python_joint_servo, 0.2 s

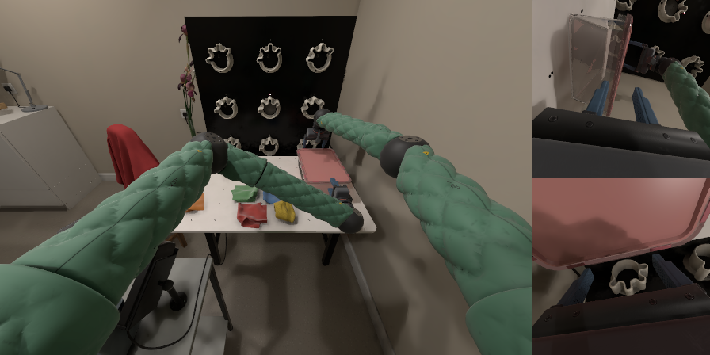R joints 87 16 -97 33 -92 61 -164, 1175 -241 108, 37 2 -93, -5 100 0, 100. L joints 88 -3 -118 93 4 -96 28, 803 -257 112, 100 3 -9, 9 0 100, 40. Torso joints 640. Base. Head 2 36. Camera 155 -1 634, 80 3 -60, 4 -100 0
right.servo_j([1.511, 0.274, -1.692, 0.577, -1.597, 1.069, -2.861])
right.gripper.move(0.100)
left.servo_j([1.531, -0.049, -2.054, 1.629, 0.068, -1.677, 0.491])
left.gripper.move(0.040)
torso.move(0.640)
base.move(0.000, 0.000, 0.000)
head.move(0.035, 0.630)

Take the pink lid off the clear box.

right.servo_j([1.505, 0.273, -1.693, 0.575, -1.599, 1.062, -2.860])
left.servo_j([1.523, -0.081, -2.093, 1.590, 0.018, -1.733, 0.523])
torso.move(0.642)
head.move(0.034, 0.628)
